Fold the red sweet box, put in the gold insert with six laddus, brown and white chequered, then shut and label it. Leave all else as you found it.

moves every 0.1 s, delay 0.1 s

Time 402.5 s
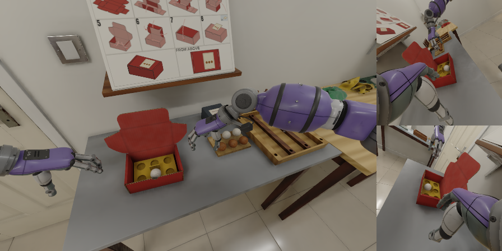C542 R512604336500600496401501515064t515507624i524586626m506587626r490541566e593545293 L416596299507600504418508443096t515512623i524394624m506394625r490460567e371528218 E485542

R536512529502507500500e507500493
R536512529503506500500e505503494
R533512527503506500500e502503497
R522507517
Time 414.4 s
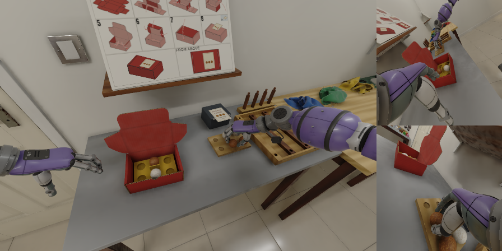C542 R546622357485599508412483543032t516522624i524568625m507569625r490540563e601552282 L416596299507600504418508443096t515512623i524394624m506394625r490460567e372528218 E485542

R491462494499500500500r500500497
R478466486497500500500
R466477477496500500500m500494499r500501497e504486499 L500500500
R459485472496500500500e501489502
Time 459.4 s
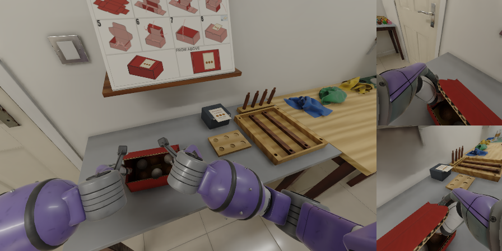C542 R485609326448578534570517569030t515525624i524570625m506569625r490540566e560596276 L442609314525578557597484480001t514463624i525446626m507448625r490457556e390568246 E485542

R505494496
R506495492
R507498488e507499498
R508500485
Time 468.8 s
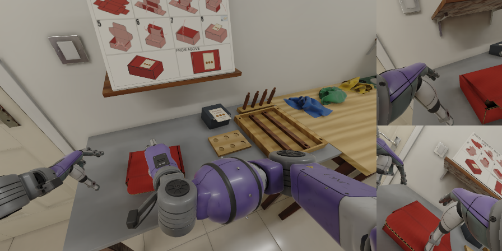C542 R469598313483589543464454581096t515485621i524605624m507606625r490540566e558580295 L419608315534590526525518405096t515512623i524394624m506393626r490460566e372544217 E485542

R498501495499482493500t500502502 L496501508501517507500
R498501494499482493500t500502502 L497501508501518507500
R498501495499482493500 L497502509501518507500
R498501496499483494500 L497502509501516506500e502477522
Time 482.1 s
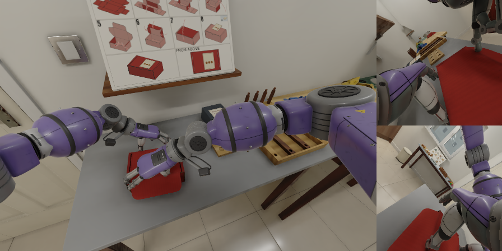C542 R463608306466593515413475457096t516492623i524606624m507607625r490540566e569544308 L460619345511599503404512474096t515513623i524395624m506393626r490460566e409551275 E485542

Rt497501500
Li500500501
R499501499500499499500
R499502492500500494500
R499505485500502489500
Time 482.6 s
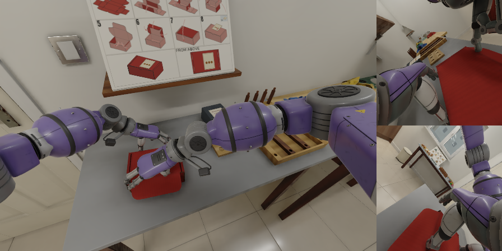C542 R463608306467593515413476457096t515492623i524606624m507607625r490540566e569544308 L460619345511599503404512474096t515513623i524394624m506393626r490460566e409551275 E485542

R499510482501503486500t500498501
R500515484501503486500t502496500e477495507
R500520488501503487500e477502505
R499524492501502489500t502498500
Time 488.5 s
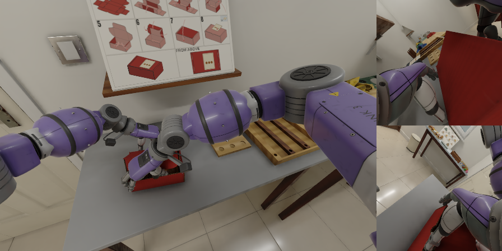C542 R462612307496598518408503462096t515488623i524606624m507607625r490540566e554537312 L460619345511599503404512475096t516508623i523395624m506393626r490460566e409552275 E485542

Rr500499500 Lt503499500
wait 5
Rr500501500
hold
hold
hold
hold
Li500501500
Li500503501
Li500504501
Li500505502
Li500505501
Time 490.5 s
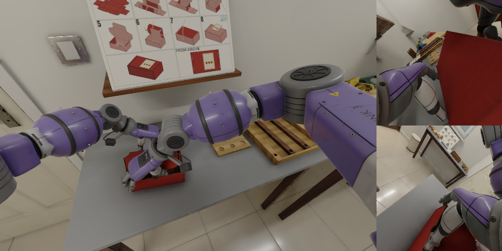C542 R462612307496598518408503462096t515488623i524606624m507607625r490540566e554537312 L460619345511599503404512475095t516507623i523402626m506393626r490460566e409552275 E485542

Li501503501
Li501500500
Li501498499
Li501497499
Li501496499
Rr500501500
Li501497499
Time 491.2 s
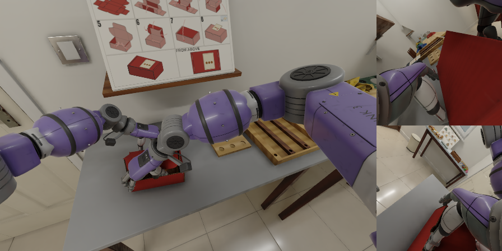C542 R462612307496598518408503462096t515488623i524606624m507607625r490540566e554537312 L460619345511599503404512475095t516507623i523401626m506393626r490460566e409552275 E485542

hold
Rr501500500
Li500499500
hold
Li500501500
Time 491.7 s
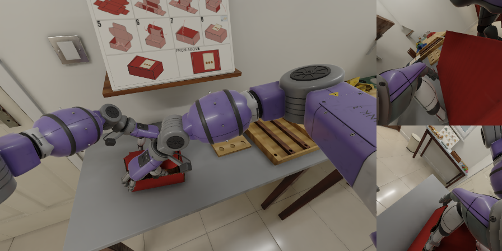C542 R462612307496598518408503462096t515488623i524606624m507607625r490540566e554537312 L460619345511599503404512475095t516507623i523400626m506393626r490460566e409552275 E485542

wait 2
Li500502501
Li500503501
Li500502501
Li501500500
hold
Rr499500500 Li501499499
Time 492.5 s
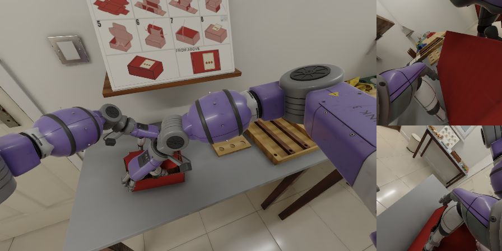C542 R462612307496598518408503462096t515488623i524606624m507607625r490540566e554537312 L460619345511599503404512475094t516507623i523403626m506393626r490460566e409552275 E485542

hold
R500500500498502500500
R499500497493507499500 Li500501501
R499500494487511498500
R498501494485512497500 Li500502501
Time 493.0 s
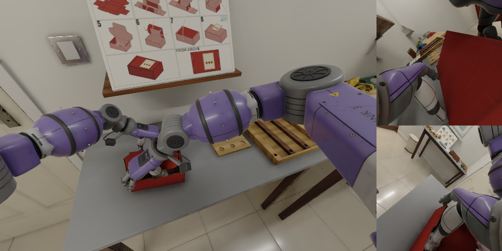C542 R462612307497599514406502466096t515488623i524606624m507607625r489540566e554537312 L460619345511599503404512475094t516507623i523403626m506393626r490460566e409552275 E485542

R499503496485510497500r501500500 Li501500500
R499506497489506498500 Li500499499
R500508498494503499500 Li500498499
R501511497 Li500497499
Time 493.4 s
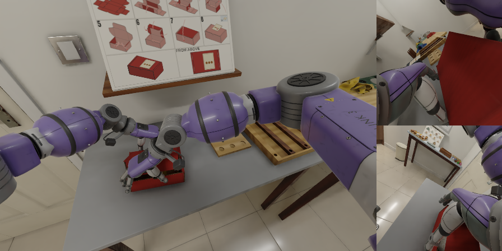C542 R461613304501600494402500479096t515488623i524606624m507607625r490540566e554540312 L460619345511599503404512475094t516507623i523403627m506393626r490460566e409552275 E485542

R501512498501501500500e497501501 Li501499500
R501513498503501500500
R501512498505500500500r500499499
R501511498505500501500
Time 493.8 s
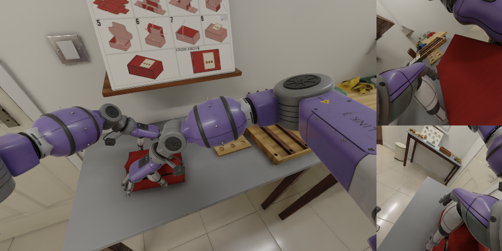C542 R461617302501600495402500480096t515488623i524606624m507607625r490540566e553541312 L460618345511599503404512475095t516507623i523401626m506393626r490460566e409551275 E485542

R501509498504500501500
hold
Li500501500
hold
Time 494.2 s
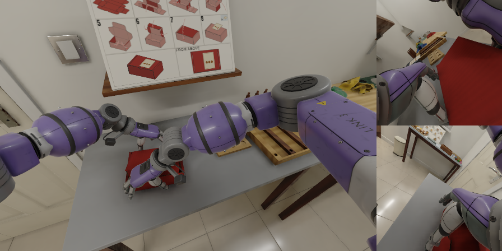C542 R462620302500600501402500480096t515488623i524606624m507607625r490540565e552542312 L460618345511599503404512475095t516507623i523402626m506393626r490460566e409551275 E485542

Rr500501500
Rr500501501
hold
Li500501500
hold
hold
Rr501500500 Li500501501
Li500502501
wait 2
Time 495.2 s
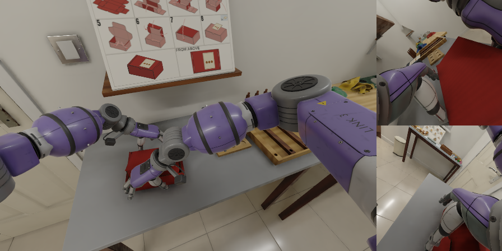C542 R462620302500600501402500480096t515488623i524606624m507607625r490540566e553542312 L460618345511599503404512475094t516507623i523403627m506393626r490460566e409551275 E485542

hold
Li501500500
Rr499500500 Li500499500
hold
Li500499499
R500500498 Li500499499
R501500493 Li501498499
R503493492501498503500 Li501496499
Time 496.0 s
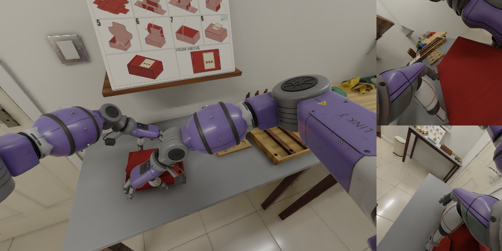C542 R462620301500600501402500480096t515488623i524606624m507607625r490540566e553542312 L460618345511599503404512475094t517507623i523403626m506393626r490460566e409551274 E485542

R503482495505494507500 Li501493499
R503475498507491510500 Li500493499
R503474499507490511500e519487497
R503471501507491512500e519485496
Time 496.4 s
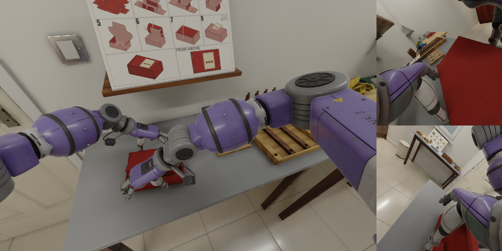C542 R463612299488599508405491470096t515488623i524606624m507607625r490540566e558540311 L460618345511599503404512474096t518507623i524395625m506393626r490460566e409551274 E485542

R502467503506492512500e520485496 Li500499500
R498465509505493511500e516489496
R494466516503496510500 Lt501500500
R488477527502498507500 Lt499501501
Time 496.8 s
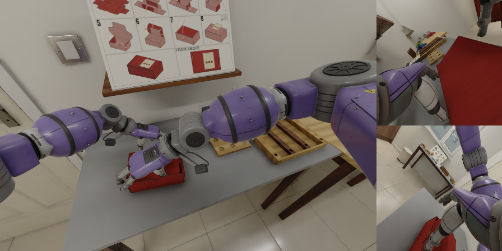C542 R462597303470594514412478459096t515488623i524606624m507607625r490540566e566534310 L460619345511599503404512474096t518507623i524394624m506393626r490460566e409552275 E485542

R482498534 Lt497503501
R484507527 Lt497503500
R493504512 Lt498503499
hold
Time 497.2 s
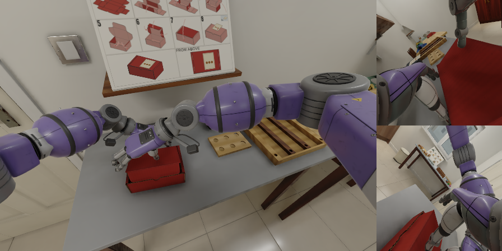C542 R456596314466593514413475457096t515488623i524606624m507607625r490540566e563539310 L460619345511599503404512474096t516511623i524394624m506393626r490460566e409551274 E485542

R501500500
hold
hold
R500501499
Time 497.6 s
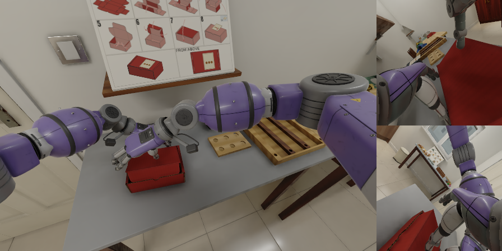C542 R456596314466593515413475457096t515488623i524606624m507607625r490540566e563539310 L460619345511599503404512474096t515513623i524394624m506393626r490460566e409551274 E485542

R502506495
R503511491500499500500
R503514491e500503500
R501514493
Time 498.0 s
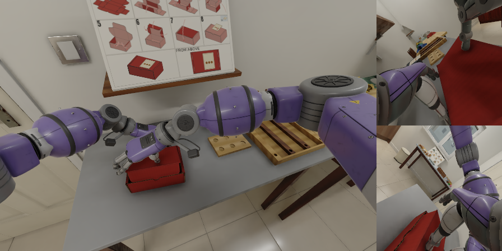C542 R457599312466593515413475457096t514488623i524606624m507607625r490540566e563540310 L460619345511599503404512474096t515513623i524394624m506393626r490460566e409551274 E485542

R501516494
R501517495
R501515497
R501512498t503501500
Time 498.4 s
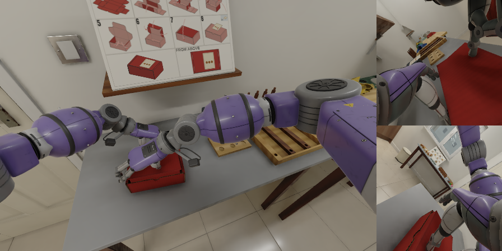C542 R457605310466593515413475456096t513487623i524606624m507607625r490540566e563542310 L460619345511599503404512474096t515513623i524394624m506393626r490460566e409551274 E485542

R500509499
R500508499t504501500
hold
hold
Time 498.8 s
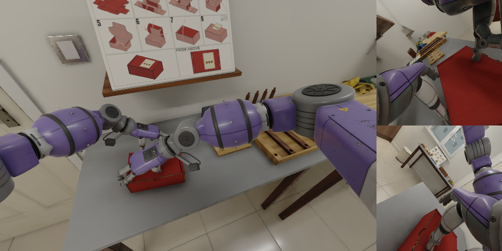C542 R457609309466593515413476457096t514488622i524606624m507607625r490540566e563544310 L460619345511599503404512474096t515513623i524394624m506393626r490460566e409551274 E485542

hold
R500491500 L498502508
R502483501499502501500t504500500 L492504513500499500500
R511485505499508502500t500500501e514482498 L476503506
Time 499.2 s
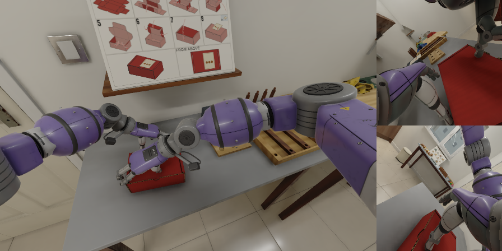C542 R457606309466593515413475457096t517488623i524606624m507607625r490540566e563544310 L460619347511599504404512474096t515513623i524394624m506393626r490460566e410552275 E485542

R521491508498514503500t498499500e522479495 L459503497500498500500
R525494508497517504500 L451501491500495500500
R526496508496518504500t499499500 L450501489500493500500
R526496508496518504500 L452499490500490500500e472495480
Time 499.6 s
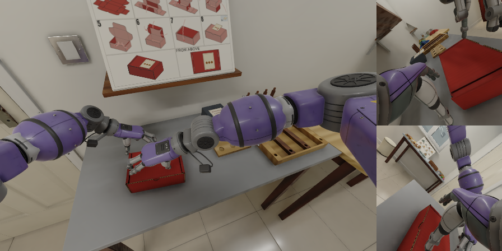C542 R466603313465592519408470477096t515488623i524606624m507607625r490540566e572538307 L442620346511599504406512469096t515513623i524394624m506393626r490460566e406553272 E485542

R526496510497518503500 L452499489499487500500e471492477
R526495510498518503500 L457493482500487500500
R526495510498518503500 L465488474500488500500
R527495510497518504500 L476480465500491500500
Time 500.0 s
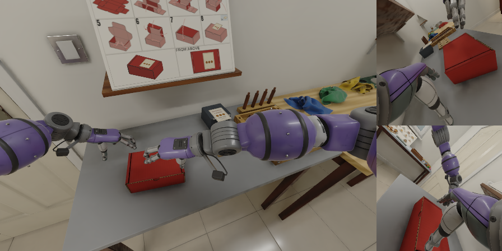C542 R478600317467591524407465504096t515488623i524606624m507607625r490540566e587549297 L422618339510599506413512452096t515513623i524394624m506393626r490460566e393550261 E485542

R526496509497518504500 L487477460500494500500
R526496509497518504500 L492475458500494500500e473477455
R526496510497518503500 L494476460499495500500
R525496510497518503500 L497485476
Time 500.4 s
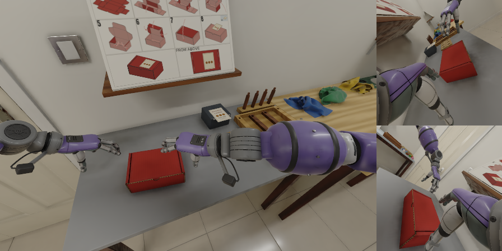C542 R489598321468591528413460531096t515488623i524606624m507607625r490540566e597554286 L416608322509599508419512443096t515513623i524394624m506393626r490460566e378542241 E485542

R524497509498517503500 L499496491
R515498506499511502500
hold
hold
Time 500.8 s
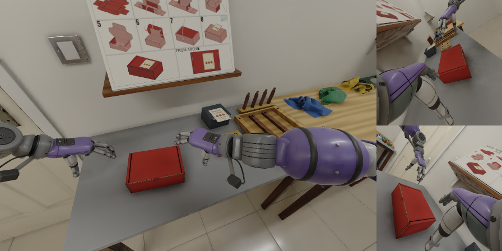C542 R498597324471590532423458548096t515488623i524606624m507607625r490540566e603554279 L416606318509599507419511442096t515513623i524394624m506393626r490460566e375539235 E485542

hold
hold
hold
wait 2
R514501517501505502500t500506501i500494501m500494500
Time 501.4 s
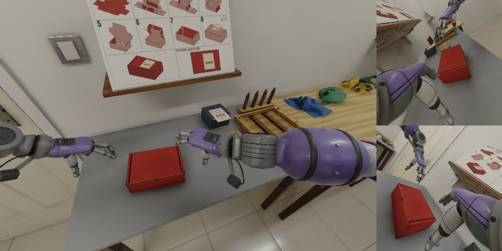C542 R498597324471590532423458548096t515488623i524606624m507607625r490540566e603555279 L416606318509599507419511442096t515513623i524394624m506393626r490460566e375539235 E485542

R528501534503511505500t500512501i500489501m500488500
R533502540504514506500t500513501i500488500m500487500
R532502540504514506500t500511501i500489500m500487501
R532502541504514505500i500488500m500487500e505500493 L500501500
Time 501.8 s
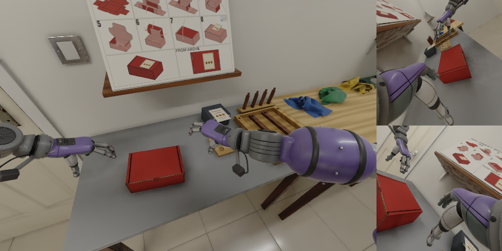C542 R509598338471587540434451558078t515500626i524593625m507594625r490540566e606554276 L416606318509599507419511442096t515513623i524394624m506393626r490460566e375539235 E485542

R532502540504514505500t499504498i500487500m500488500
R532501540504514506500t500508499i500488500m500488500
R532502539504514506500t500510500i500488500m500488500
R532501540505514505500t500512500i500493500m500489500
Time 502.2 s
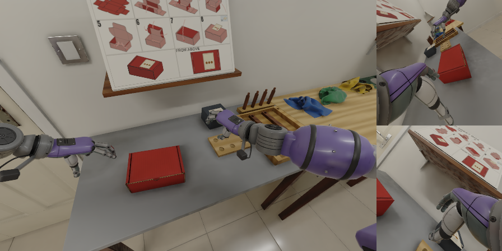C542 R523598356473582551452443567055t515508624i524578625m506579625r490540566e607555273 L416606318509599507419511442096t515513623i524394624m506393626r490460566e375539235 E485542

R532502540505514505500t500511500i500495500m500495500
R531504540504514505500t500510500i500497500m500497500
R530509538504513505500t500501500i500496500m500497500e488521503
R521523528503510504500t499500500i500499500m500499500e484528501
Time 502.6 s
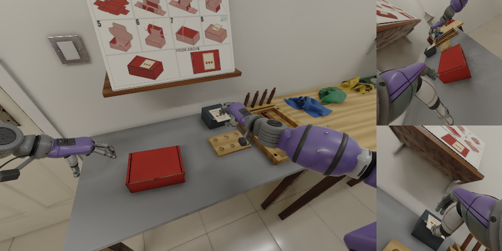C542 R537599374478577560471436571035t515521624i524571625m506571625r490540566e604562273 L416606318509599507419511442096t515513623i524394624m506393626r490460566e375539235 E485542

R512535516502506502500t500501500i500499500e481535496
R505527506t500507499i500497499m500498499r500500499e486525495
R501510501501501500500t500502500i500501500m500501500r501500500e494510497
Rt500502500i500501500m500501500
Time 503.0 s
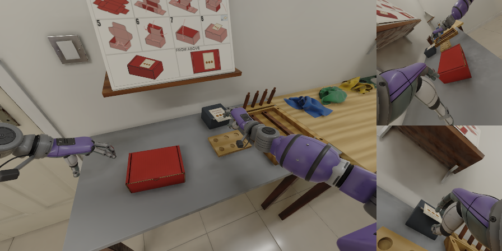C542 R542610380480575564478433571030t515524624i524568625m506569625r490540566e598573272 L416606318509599507419511442096t515513623i524394624m506393626r490460566e375539235 E485542

Rr500500501
hold
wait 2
R496503509t500503500i500498500m500497500
R493507517t500505500i500496500m500495500
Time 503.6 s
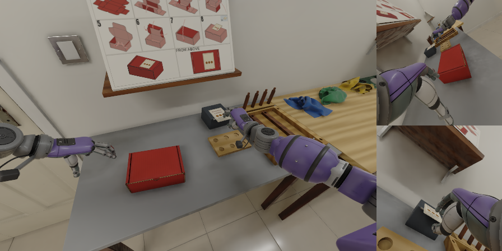C542 R542610380481574564478433571031t515524624i524570625m506570625r490540566e597574272 L416606318509599507419511442096t515513623i524394624m506393626r490460566e375539235 E485542

R493508518t500505500i500496500 L500500501
R495505514t500504500i500495500m500495500
R497502509t500504500i500495500m500495500
R498500505t500504500i500495500m500495500
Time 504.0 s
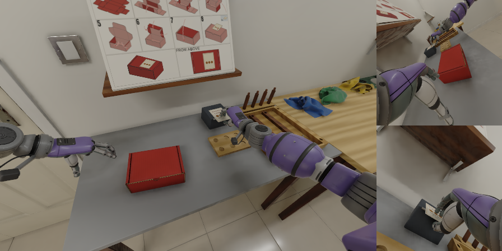C542 R539612387480574564478433571021t515529624i524565625m506565625r490540566e591577276 L416606318509599507419511442096t515513623i524394624m506393626r490460566e375539235 E485542

R499500502t500504500i500495500m500495500
Rt500504500i500495500m500495500
Rt500504500i500495500m500495500
Rt500504500i500495500m500500499
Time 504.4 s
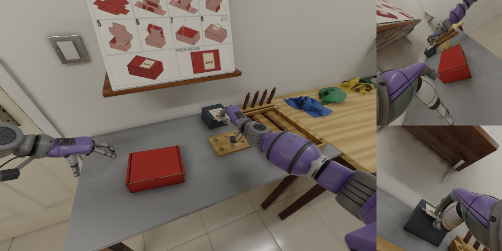C542 R539612389481574564478433571010t515534624i524559625m507559626r490540566e590577277 L416606318509599507419511442096t515513623i524394624m506393626r490460566e375539235 E485542

Rt500505500i500499500m500501499
Rt500505500
Rt500505498i499495498m500498499r500500499
Rt501507497i499492498m499496499r500500498
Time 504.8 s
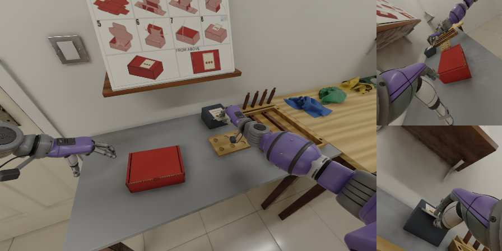C542 R539612388481574564478433571007t515536625i524558626m507559625r490540566e590577277 L416606318509599507419511442096t515513623i524394624m506393626r490460566e375539235 E485542

Rt501507497i498491497m499495498r500500497
Rm500495499r500500497
Ri498491497r500500497
Rt500505498m500495498r500501498
